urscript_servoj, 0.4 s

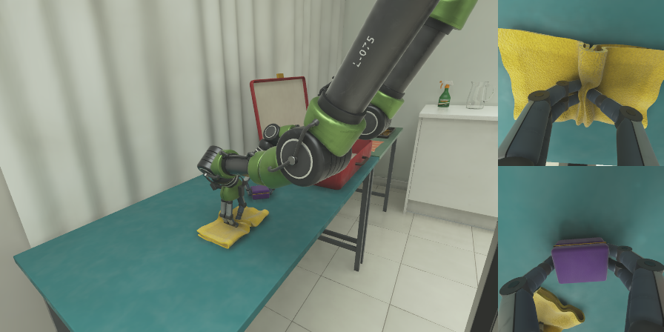R joints 4 20 63 35 -60 118, 628 -205 25, 0 0 -100, -69 -72 0, 65, tips 0 -41 145, 12 41 146, -12 40 146. L joints -14 22 59 40 -74 94, 576 27 21, 0 1 -100, -2 -100 -1, 5, tips 0 15 145, 12 -7 146, -12 -7 146. Torso joints 708. Base. Camera 86 604 473, 56 -76 -33, -82 -58 -4
servoj([0.0696, 0.3485, 1.0964, 0.6066, -1.0439, 2.0588]) # right
rq_move(124) # right
set_thumb([0.000, -0.041, 0.145]) # right
set_index([0.012, 0.041, 0.146]) # right
set_middle([-0.012, 0.040, 0.146]) # right
servoj([-0.2464, 0.3892, 1.0227, 0.7011, -1.2977, 1.6433]) # left
rq_move(245) # left
set_thumb([0.000, 0.015, 0.145]) # left
set_index([0.012, -0.007, 0.146]) # left
set_middle([-0.012, -0.007, 0.146]) # left
set_torso([0.708])
set_base([0.000, 0.000, 0.0000])

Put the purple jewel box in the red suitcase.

servoj([0.0696, 0.3387, 1.1476, 0.5937, -1.0776, 2.0853]) # right
rq_move(155) # right
set_thumb([0.000, -0.028, 0.143]) # right
set_index([0.012, 0.029, 0.145]) # right
set_middle([-0.012, 0.027, 0.145]) # right
servoj([-0.2461, 0.3793, 1.0611, 0.6960, -1.3214, 1.6623]) # left
rq_move(255) # left
set_thumb([0.000, -0.016, 0.126]) # left
set_index([0.012, 0.017, 0.132]) # left
set_middle([-0.012, 0.018, 0.132]) # left
